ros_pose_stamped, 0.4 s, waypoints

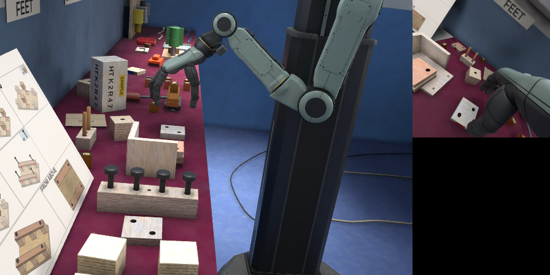R -3 -461 107, 1 0 -100, 1 -100 0, 86, tips 19 4 149, 27 108 150, 5 109 150, -16 109 145. Base. Camera 1261 -464 478, -93 8 -35, 4 99 11
pose: {position: {x: -0.0029, y: -0.4606, z: 0.1072}, orientation: {x: -1.000, y: -0.007, z: -0.006, w: 0.002}}
gripper: {position: 0.0855}
thumb: {thumb_x: 0.0195, thumb_y: 0.0037, thumb_z: 0.1489}
index: {index_x: 0.0273, index_y: 0.1079, index_z: 0.1501}
middle: {middle_x: 0.0054, middle_y: 0.1087, middle_z: 0.1500}
ring: {ring_x: -0.0164, ring_y: 0.1088, ring_z: 0.1453}
base: {forward: 0.0000, left: 0.0000, turn_left: 0.000}

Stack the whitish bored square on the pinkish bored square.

pose: {position: {x: -0.0022, y: -0.4595, z: 0.0182}, orientation: {x: -1.000, y: -0.008, z: -0.003, w: 0.001}}
gripper: {position: 0.0852}
thumb: {thumb_x: 0.0195, thumb_y: 0.0030, thumb_z: 0.1489}
index: {index_x: 0.0272, index_y: 0.1080, index_z: 0.1500}
middle: {middle_x: 0.0054, middle_y: 0.1077, middle_z: 0.1500}
ring: {ring_x: -0.0164, ring_y: 0.1082, ring_z: 0.1453}
